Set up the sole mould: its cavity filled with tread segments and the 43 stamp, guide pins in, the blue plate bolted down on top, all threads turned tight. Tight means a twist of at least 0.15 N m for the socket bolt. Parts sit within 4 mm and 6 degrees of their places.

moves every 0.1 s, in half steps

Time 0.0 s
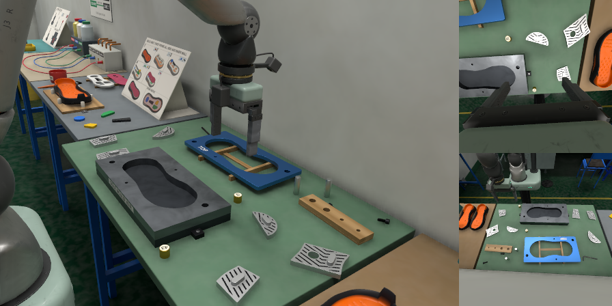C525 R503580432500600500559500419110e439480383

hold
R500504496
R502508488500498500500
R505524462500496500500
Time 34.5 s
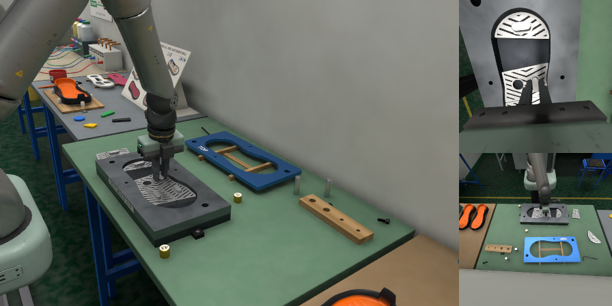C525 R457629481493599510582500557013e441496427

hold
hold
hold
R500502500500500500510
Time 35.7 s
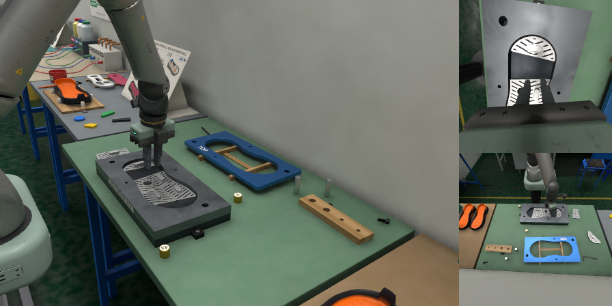C525 R448622489493599507564500577023e438494429

R414484592496422494500
R408498600496414494500
R404500604498412494500
R408500602500414492500
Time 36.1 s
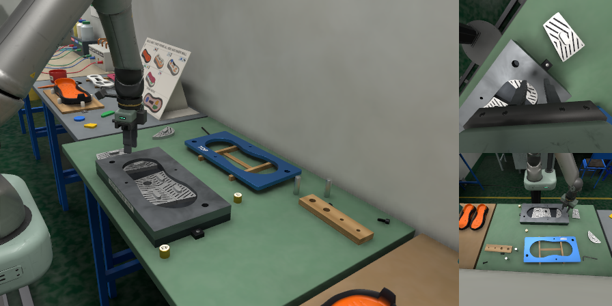C525 R428620511495600500504500600035e435499443

R410500600502416492500
R420508588502428494500
R441522567502446496500
R463528541502466498500
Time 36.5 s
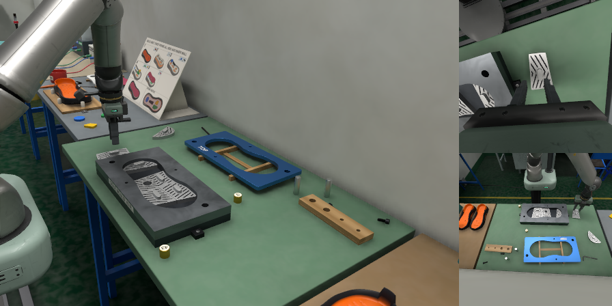C525 R413624529500600499456500590035e431509458

R484526518502484498500
R496518504
hold
hold
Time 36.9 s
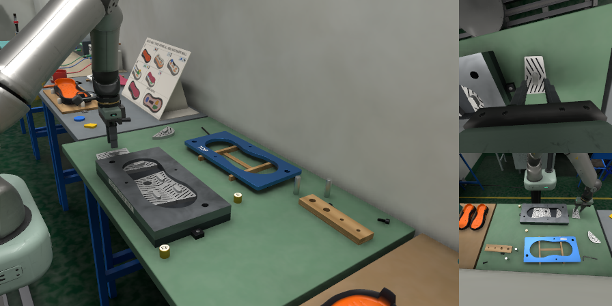C525 R411627530500600500453500588035e430512461

hold
R502514500
R504526502500500502500
R502530502
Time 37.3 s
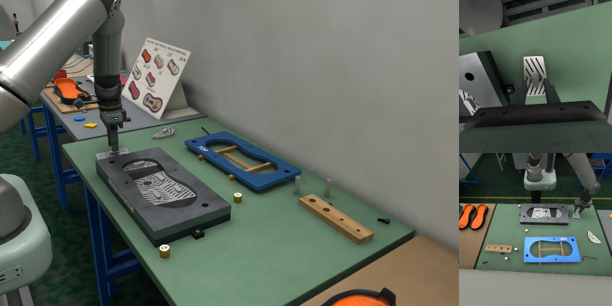C525 R412630530500600500453500588035e431514462

R500526500
R498520500
R500512500
R502506500
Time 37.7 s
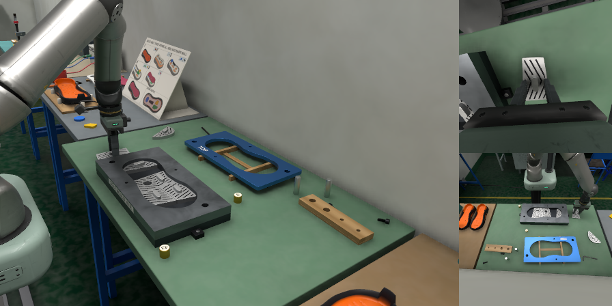C525 R412634530500600500453500588035e431516464

hold
hold
R500500500500500500466
hold
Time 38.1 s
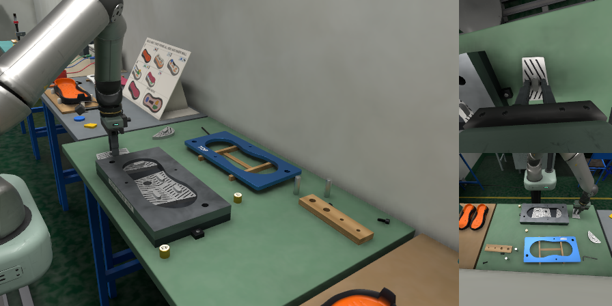C525 R412634530500600500453500588013e432516464

hold
hold
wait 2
R500490496500506500500
R504478492500516500500
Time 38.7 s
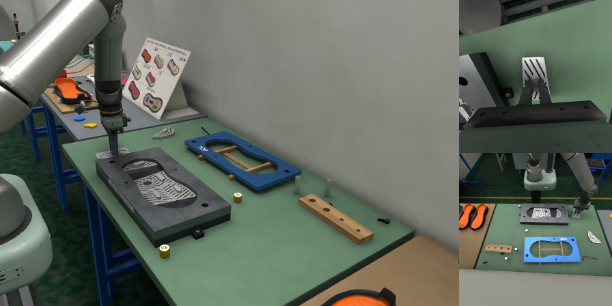C525 R412634530500600500454500589012e431516464

R512448484500536500500
R523420474500556500500
R529410465500574500500
R531420461498586500500
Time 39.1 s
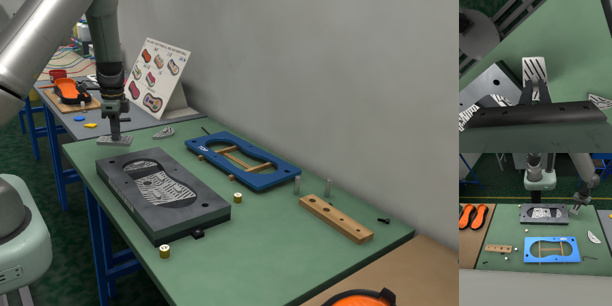C525 R417617523500600501501499600012e428504454

R531446461498590500500
R531472459500590500500
R533490459500590500500
R533498459498590500500
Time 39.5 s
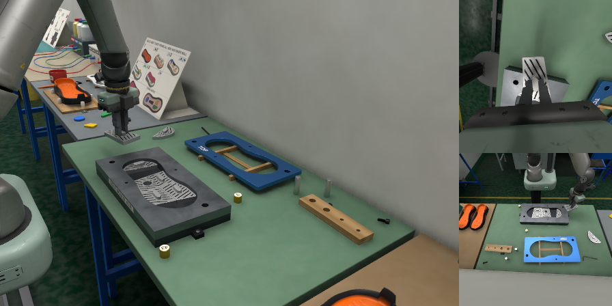C525 R424611514500600500565500576012e422494446

R533500459498590500500
R533498461500590500500
R533498459500590500500
R533500459500588500500
